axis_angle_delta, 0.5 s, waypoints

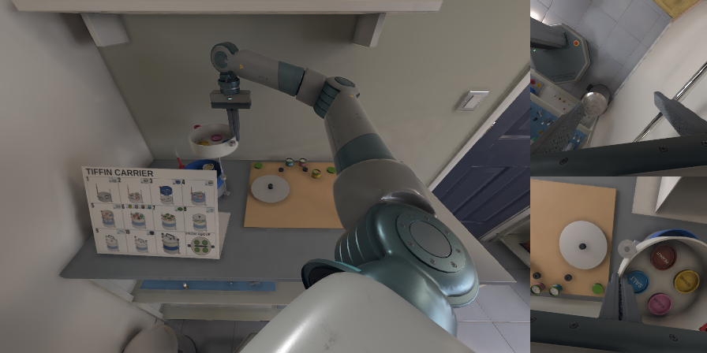R 629 -410 1123, -1 0 -100, 74 67 -1, 2. L 199 554 1193, 0 0 -100, 0 100 0, 128. Base. Head -45 41. Camera 113 -59 1463, 53 -53 -66, -70 -71 0

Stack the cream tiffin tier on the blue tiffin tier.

right position: 5.8 5.4 -0.2; rotation: 0.01 -0.02 1.00 20.3; gripper: 0.0
left position: 0.0 0.1 0.0; rotation: -0.52 -0.85 -0.06 0.1
base: 0.0 0.0 0.0
